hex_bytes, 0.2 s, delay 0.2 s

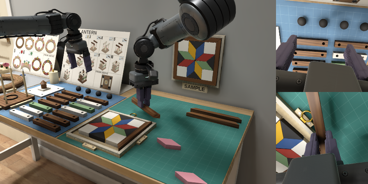R 19 351 815, 0 100 -1, 88 0 48, 16. L -264 279 1077, 10 99 13, 79 0 -62, 94. Base. Camera 1219, 0 35 94, 100 1 0

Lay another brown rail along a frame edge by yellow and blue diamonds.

88574E8228007F760AE9D800800800800800800000800800800
